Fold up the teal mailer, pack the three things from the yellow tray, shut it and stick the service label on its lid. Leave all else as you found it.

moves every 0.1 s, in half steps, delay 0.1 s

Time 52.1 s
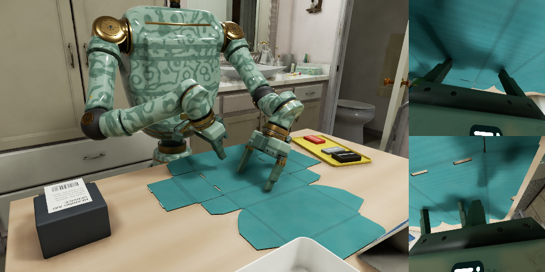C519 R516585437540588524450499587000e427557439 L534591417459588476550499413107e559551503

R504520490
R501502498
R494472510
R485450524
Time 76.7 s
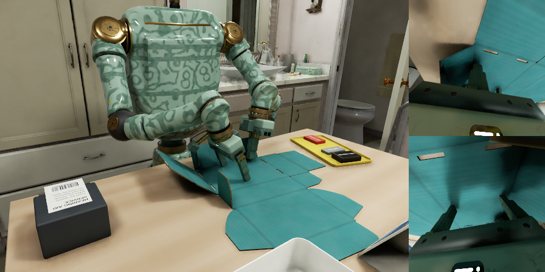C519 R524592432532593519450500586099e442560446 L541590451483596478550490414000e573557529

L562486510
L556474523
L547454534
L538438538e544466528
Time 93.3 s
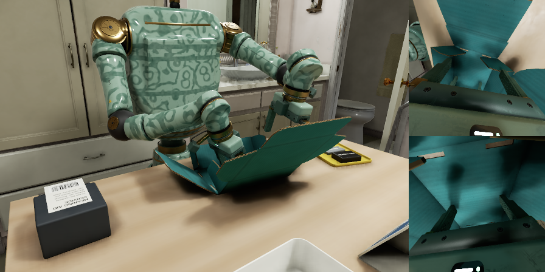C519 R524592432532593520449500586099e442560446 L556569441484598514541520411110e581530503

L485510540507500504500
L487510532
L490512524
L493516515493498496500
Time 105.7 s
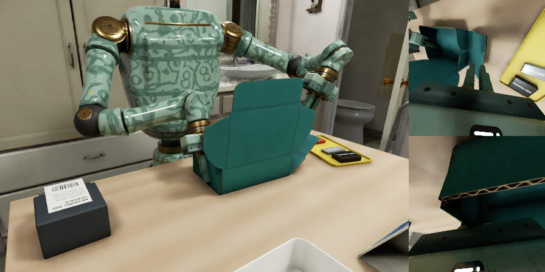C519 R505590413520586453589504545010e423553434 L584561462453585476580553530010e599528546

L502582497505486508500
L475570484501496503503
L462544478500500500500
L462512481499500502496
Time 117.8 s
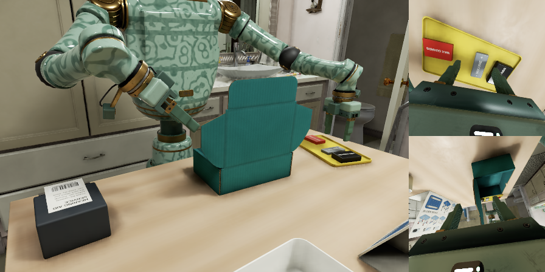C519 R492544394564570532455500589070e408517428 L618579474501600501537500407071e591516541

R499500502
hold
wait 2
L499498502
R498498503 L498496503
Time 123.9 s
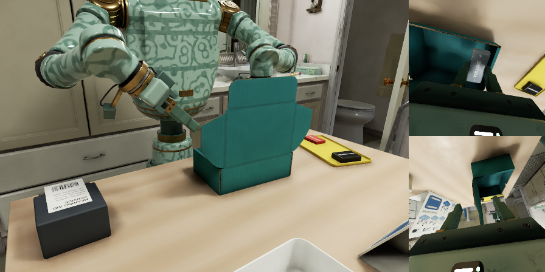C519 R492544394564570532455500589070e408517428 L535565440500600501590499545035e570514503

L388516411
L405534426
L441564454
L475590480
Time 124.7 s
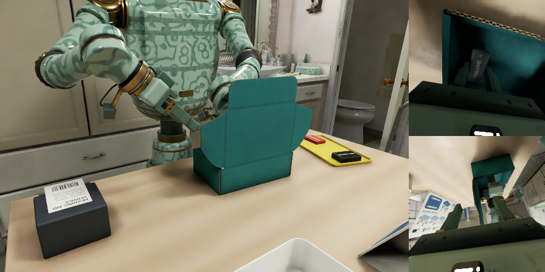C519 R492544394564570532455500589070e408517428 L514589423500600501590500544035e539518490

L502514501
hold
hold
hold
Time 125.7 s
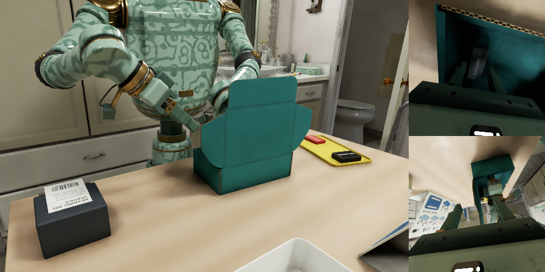C519 R492544394564570532455500589070e408517428 L515586423500600500590500544046e542518490

L500398500
L504408505
L520442517
L541476533
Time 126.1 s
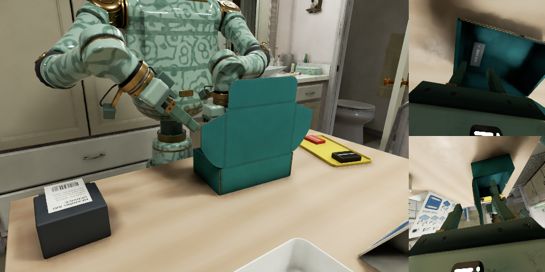C519 R492544394564570532455500589070e408517428 L515567424500600499590501544046e550513490

L571494556
L595494578
L607494588
L609496589
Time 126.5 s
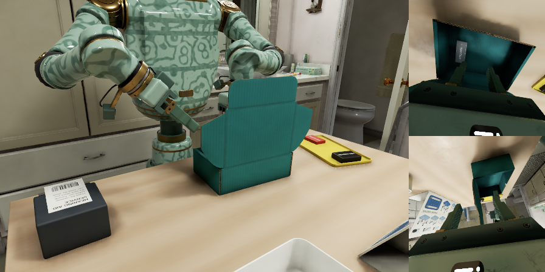C519 R492544394564570532455500589070e408517428 L534564439500600499590501544046e569516503

L610496588
L612496582503496499500
L619496558503482499500
L626496529503466499500
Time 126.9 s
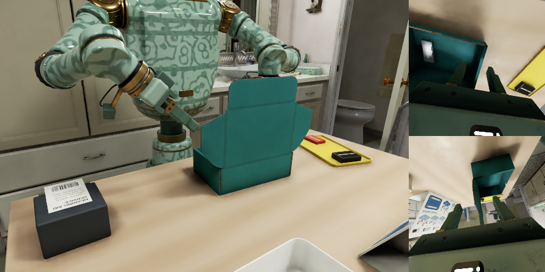C519 R492544394564570532455500589070e408517428 L554564454500600499589500546046e586514522

L631498497502450501500
L634500478500440500500
L638500471501432498500
L634500475501428498513
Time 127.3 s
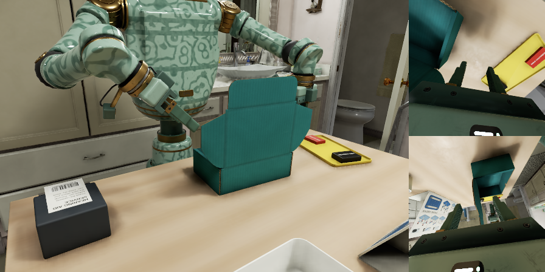C519 R492544394564570532455500589070e408517428 L582564453499600500565500576046e590509525

L617502490499422497500e499488487
L605504506499412497524e502492497
L590512518499412497500
L573522522499420497500
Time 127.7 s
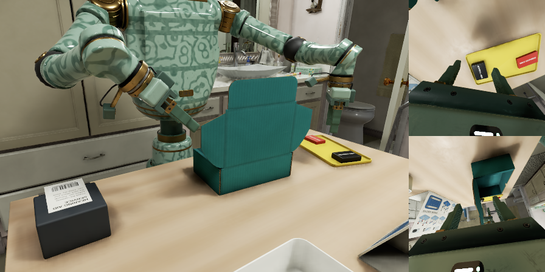C519 R492544394564570532455500589070e408517428 L606565453499600501512500599072e590507524

L549544516499444497500
L522562509499470497500
L507562504
L502546501500498500503
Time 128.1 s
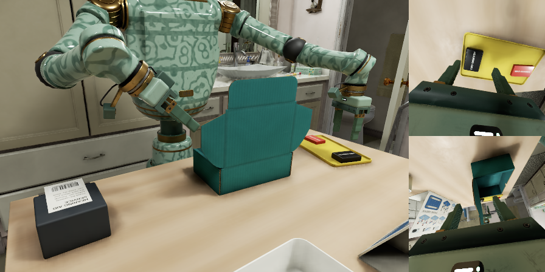C519 R492544394564570532455500589070e408517428 L615575456500600500477500597072e588510523

L500522500
hold
L497500501
hold
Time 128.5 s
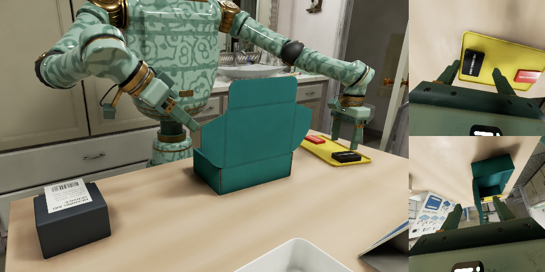C519 R492544394564570532455500589070e408517428 L615579456499600500477500597075e587511522

hold
hold
L509504496498500499488
L518510494499502497500
L517520499
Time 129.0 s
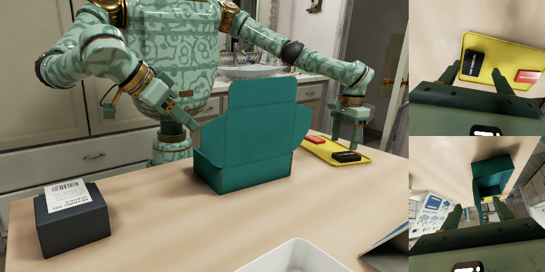C519 R492544394564570532455500589070e408517428 L616580455500600500477500597063e586511520

L511528502
L503530502
L502526501
L500522500
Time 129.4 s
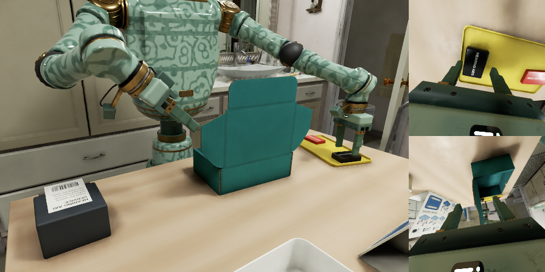C519 R492544394564570532455500589070e408517428 L618586455500600500478500597063e584512516

L500516500
L500512500
L500506500
L500502500
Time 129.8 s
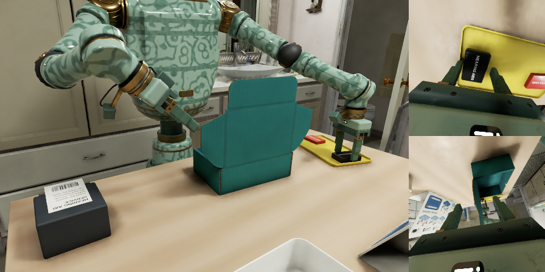C519 R492544394564570532455500589070e408517428 L618589455500600500478500597063e582513515

hold
L499500502
hold
L501500503500500500497
hold
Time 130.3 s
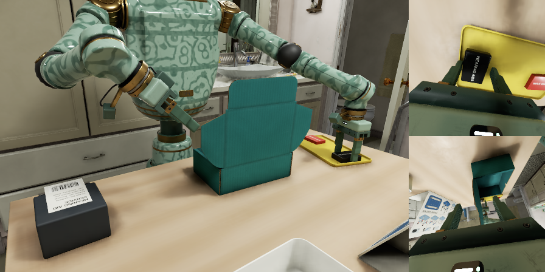C519 R492544394564570532455500589070e408517428 L618589455501600500478500597062e582513515

L500498500500500500497
hold
L500498500500500500497
hold
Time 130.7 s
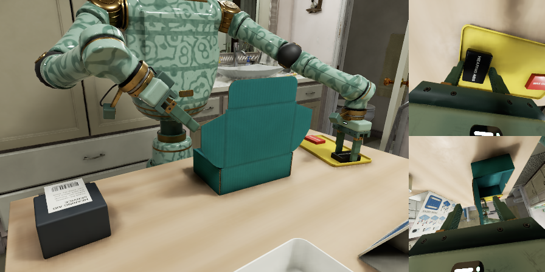C519 R492544394564570532455500589070e408517428 L618589455501600500478500597054e582513514

L499498502500500500497
hold
L499500502500500500497
hold
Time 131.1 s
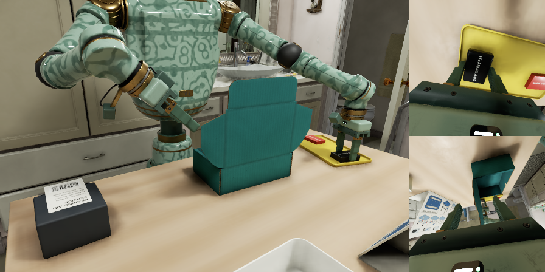C519 R492544394564570532455500589070e408517428 L618589455501600500478500597051e582513515

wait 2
L500498500
L500492500
L500480500
L499456502
L499434502
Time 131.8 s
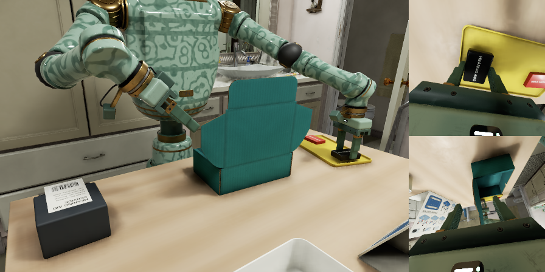C519 R492544394564570532455500589070e408517428 L618583455501600500478500597051e584512517

L500418500
L500416500
L499444502
L499478502
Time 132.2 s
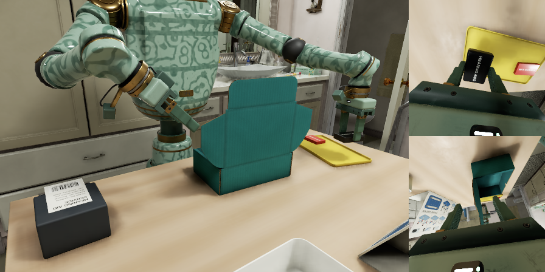C519 R492544394564570532455500589070e408517428 L618570455501600500478500597051e589508522

hold
hold
L480484494499502502500
L458468488499506502500
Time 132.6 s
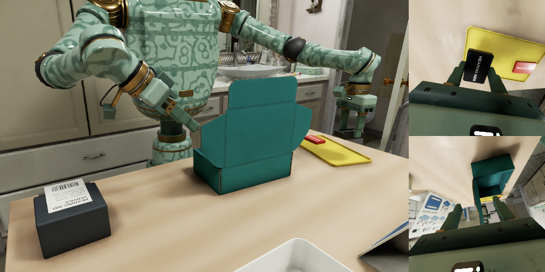C519 R492544394564570532455500589070e408517428 L617569455500600500478500598051e589508522

L441462485500526500500e507490507
L435468483500550500500
L441484485500574500500
L445498487502592501500
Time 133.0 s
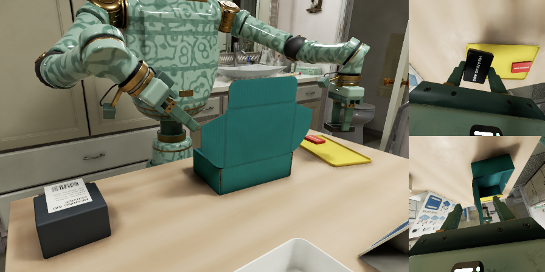C519 R492544394564570532455500589070e408517428 L604563451501600499512500599051e590507523

L434504496502592501500
L413500507500584500500
L386498521499570502500
L365496531501562503500
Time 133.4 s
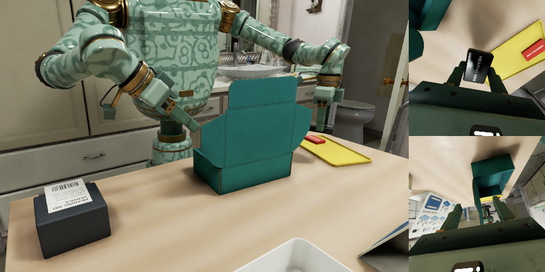C519 R492544394564570532455500589070e408517428 L587563452501600499567500574051e589510525

L355496532502556501500
L354496519502548501500
L361498484502534501500
L372502448502520501500e439516417
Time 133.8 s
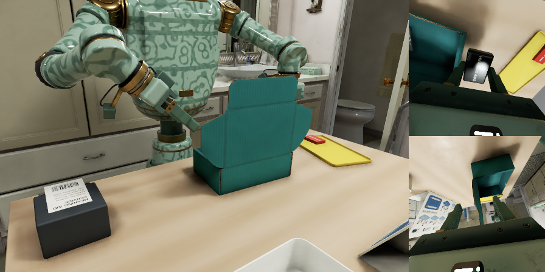C519 R492544394564570532455500589070e408517428 L557563454501600500588500547051e585513521

L381504419e416512400
L388510404499502502500
L406522413
L426542433
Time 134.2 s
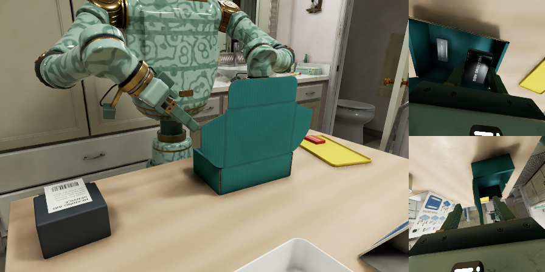C519 R492544394564570532455500589070e408517428 L534565436500600500590500543051e567515501

L458570462
L483592485
L499592497
L503576499
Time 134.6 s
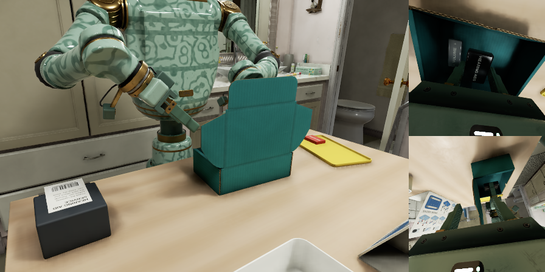C519 R492544394564570532455500589070e408517428 L528582431500600500590500543051e555521498

L503550499
L503530502498498499511
L503514502
L502504501500500500500
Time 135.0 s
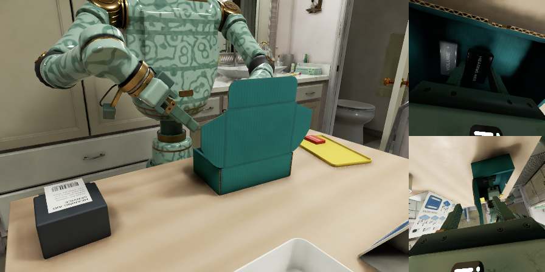C519 R492544394564570532455500589070e408517428 L529589430500600500590500544062e553523498

hold
hold
hold
L501498503
L499486502
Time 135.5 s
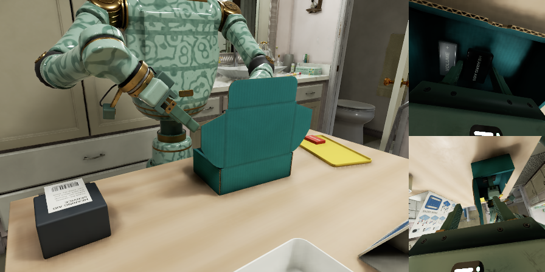C519 R492544394564570532455500589070e408517428 L529589430500600500590500543062e553523498

L500466500
L500434500
L500408500
L500400500
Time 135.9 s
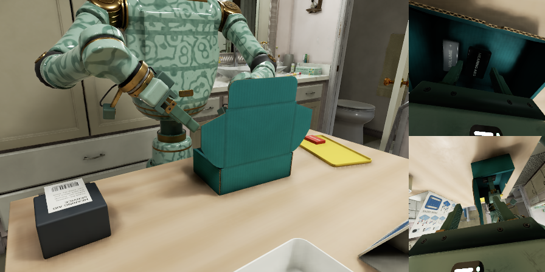C519 R492544394564570532455500589070e408517428 L529580430500600500590500543062e557520498

L502406504
L517442518
L537474535
L565492562
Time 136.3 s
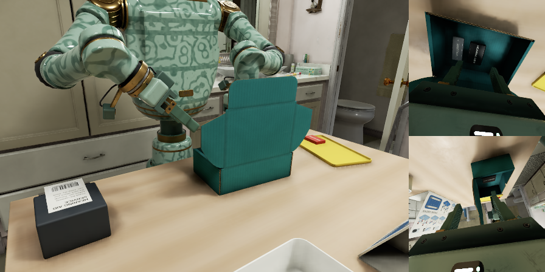C519 R492544394564570532455500589070e408517428 L531564433501600499590500543062e565515499

L586492585
L599492595
L602494597
L604496598e573494609
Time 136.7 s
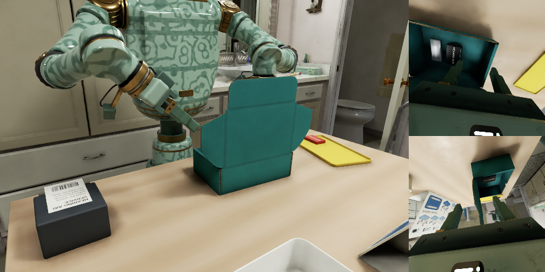C519 R492544394564570532455500589070e408517428 L549563450500600499590500543062e583514518

L602498597502502501505e561492614
L605500596e551486614
L604502594503504499503
L606504595
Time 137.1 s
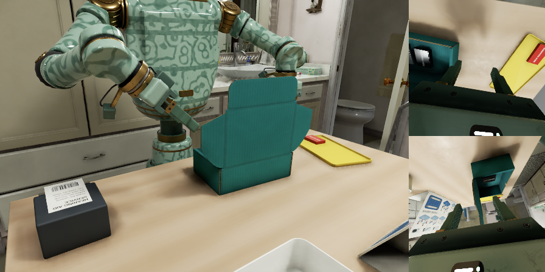C519 R492544394564570532455500589070e408517428 L570562470500600499591500542070e594512542

L604504594500504500503
L605502592500504500500
L604502591
L595510585501502498500
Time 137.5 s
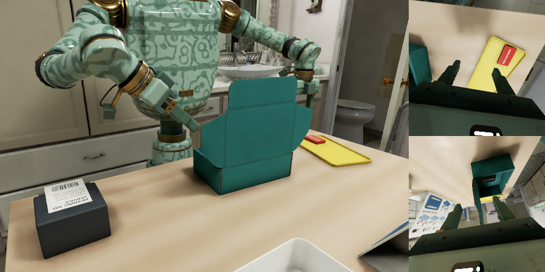C519 R492544394564570532455500589070e408517428 L595564492500600499592500539073e598503565

L582520573501504498500
L556542549
L531562526500500500503
L511560509500500500500
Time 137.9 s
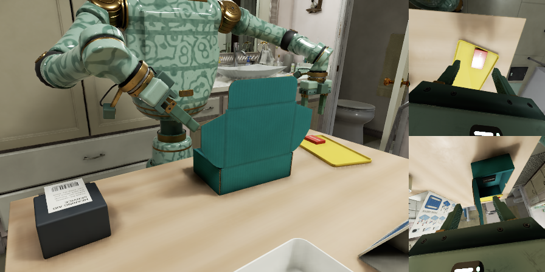C519 R492544394564570532455500589070e408517428 L607570503500600500593500538074e597500573

L501544503
L497524501
hold
hold
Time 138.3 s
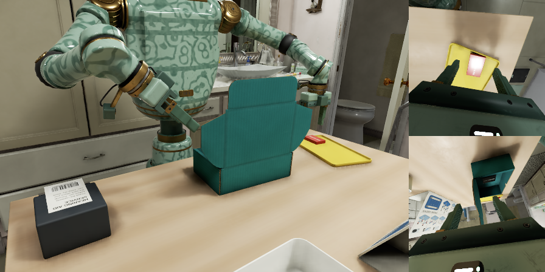C519 R492544394564570532455500589070e408517428 L607578504500600500593500538076e597503573

hold
L502512489500500500497
L506528480
L506540480
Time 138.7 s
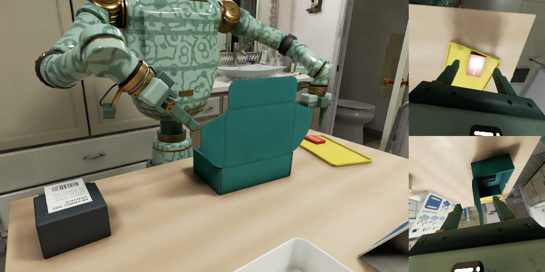C519 R492544394564570532455500589070e408517428 L608581501500600500593500538076e596506570

L503544488500500500500
L500540496
L500532500
L500518500500500500497
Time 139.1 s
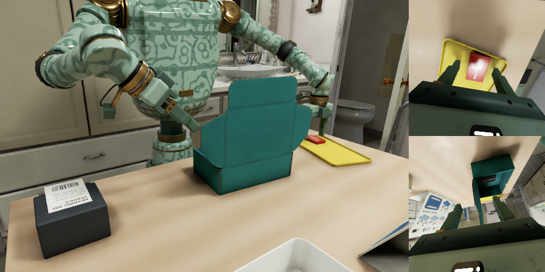C519 R492544394564570532455500589070e408517428 L608590500500600500593500538070e594511567

L500508500
L500502500498500499497
hold
L499498502500500500497
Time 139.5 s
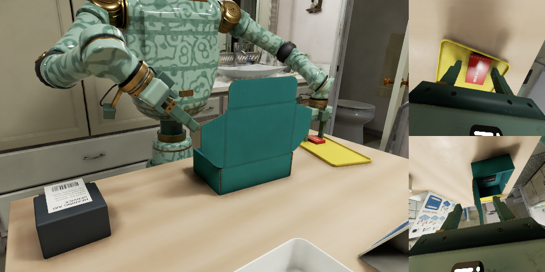C519 R492544394564570532455500589070e408517428 L609591500500600500593500538067e594511567

hold
L500498500500500500497
hold
L500500500500500500497
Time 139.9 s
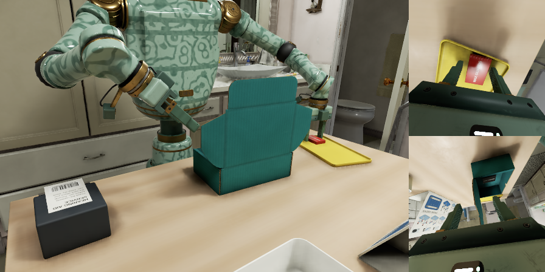C519 R492544394564570532455500589070e408517428 L609591500500600500593500538061e594511567

hold
L500500500500500500497
L500498500
L500498500500500500497
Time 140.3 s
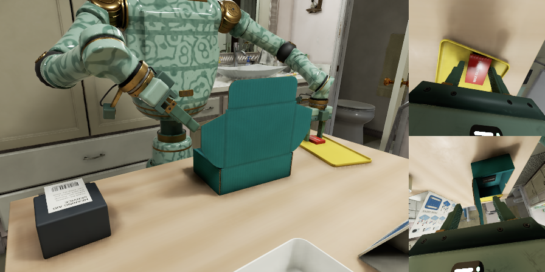C519 R492544394564570532455500589070e408517428 L609591500500600500593500538052e594511567

hold
L499500502500500500497
hold
L499498502500500500497
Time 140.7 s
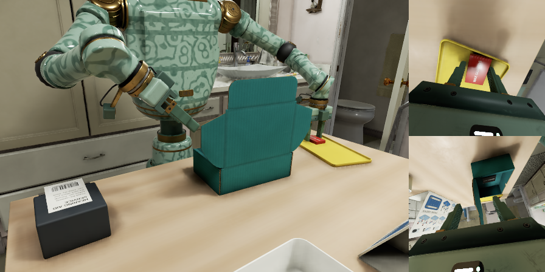C519 R492544394564570532455500589070e408517428 L609591500500600500593500538046e594511567

L500498500
L500498500500500500497
hold
L500500500500500500497
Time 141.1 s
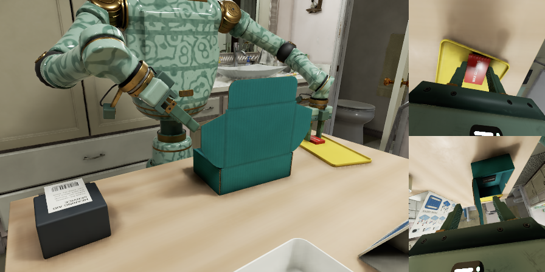C519 R492544394564570532455500589070e408517428 L609591500500600500593500538044e594511567

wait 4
L499498502
L499492502
L500480500
L500456500
L500434500
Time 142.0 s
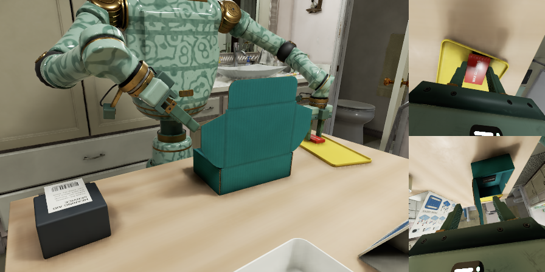C519 R492544394564570532455500589070e408517428 L609588500500600500593500538044e595509568

L500420500
L500418500
L499446502
hold
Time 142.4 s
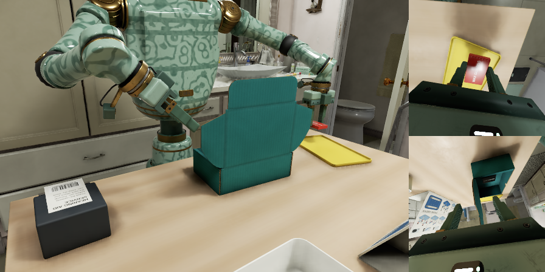C519 R492544394564570532455500589070e408517428 L609572500500600500593500538044e597502570

hold
hold
hold
hold
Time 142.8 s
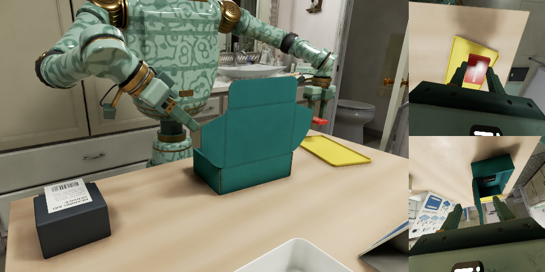C519 R492544394564570532455500589070e408517428 L609571500500600500593500538044e598502570

L482484487
L461470471
L433462449
L408466428500498500500
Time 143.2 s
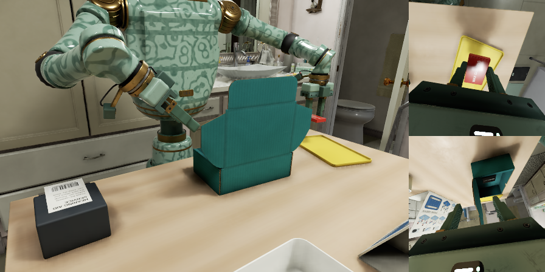C519 R492544394564570532455500589070e408517428 L601566494500600500593500538044e598503566

L393478414500494500500
L386492410500494500500e481544398
L383498408500494500500e472542390
L383500408500492500500e463534385
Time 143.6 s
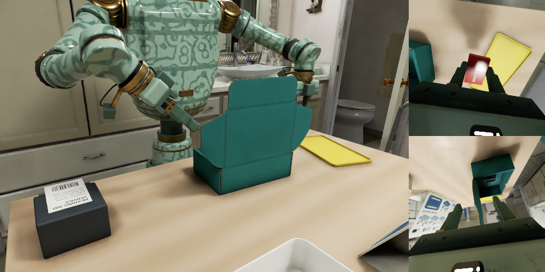C519 R492544394564570532455500589070e408517428 L578563475500600500591500541044e595511545

L386500407e456526383
L389502402500494500500
L400504392
L411510390497498501500
